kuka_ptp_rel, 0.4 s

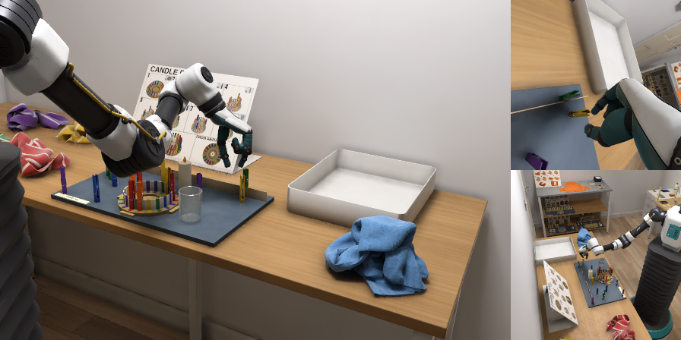R joints 28 28 73 -11 -99 58, 450 -540 123, -22 1 -97, 21 -98 -6, 9, tips 15 30 125, 16 64 126, 7 43 75, -10 41 66, -21 39 60. Torso joints 461. Base. Camera -816 -521 586, 93 -5 -36, -4 -100 3

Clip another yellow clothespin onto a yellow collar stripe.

PTP_REL {A1 2.79, A2 0.41, A3 -6.02, A4 -0.66, A5 1.26, A6 -0.61}
GRIP(8.8)
